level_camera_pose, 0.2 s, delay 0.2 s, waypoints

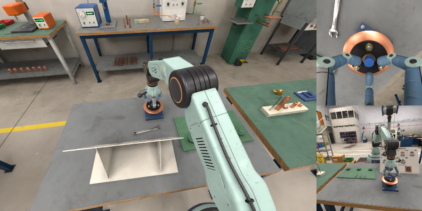R -32 591 581, 0 100 1, -17 -1 99, 36, tips 0 -26 133, 22 13 132, -23 13 133. Base. Camera 1551, 0 73 69, 100 0 0
R492648395500600501483499599036t500500500i500500500m500500500 B500500500

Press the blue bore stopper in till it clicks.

R494633391497600509484491598036t500499500i501500500
